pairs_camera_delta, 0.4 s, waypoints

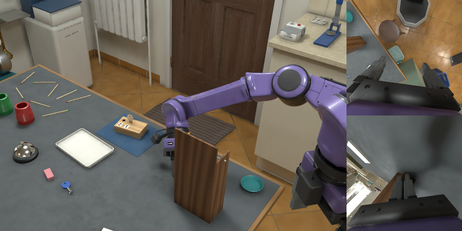R 17 191 1066, 2 99 -16, 49 13 86, 8. L 220 173 571, -1 81 59, 22 58 -79, 94. Camera 1672, 1 -81 -59

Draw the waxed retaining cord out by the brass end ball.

R: position x=-18 y=-15 z=+9 rotation rx=+2.3 ry=+0.9 rz=+6.2 grip=-7 | L: position x=+0 y=+0 z=+0
